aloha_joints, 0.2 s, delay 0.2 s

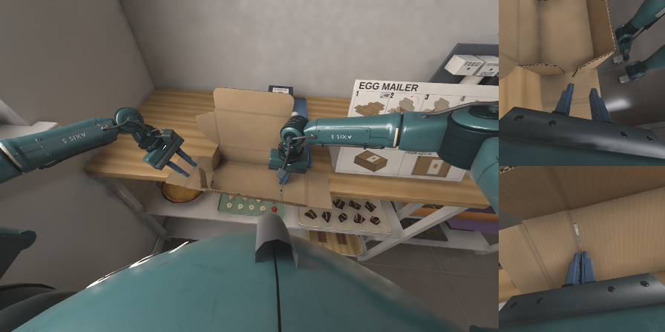R joints 85 20 -110 85 -91 68 -110, 470 -68 855, -2 0 -100, 7 100 0, 2. L joints 61 63 -75 96 -74 64 -93, 449 239 904, 1 -55 -84, -90 37 -25, 30. Torso joints 431. Base. Head 6 50. Camera 101 8 1355, 64 7 -76, 10 -99 0
[1.058, 1.091, -1.309, 1.671, -1.286, 1.119, -1.624, 0.27, 1.490, 0.343, -1.927, 1.478, -1.594, 1.187, -1.924, 0.02, 0.431, 0.000, 0.000, 0.000, 0.103, 0.874]

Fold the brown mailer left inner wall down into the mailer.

[1.061, 1.082, -1.309, 1.657, -1.284, 1.126, -1.626, 0.27, 1.433, 0.318, -1.914, 1.367, -1.504, 1.218, -2.045, 0.00, 0.430, 0.000, 0.000, 0.000, 0.104, 0.874]
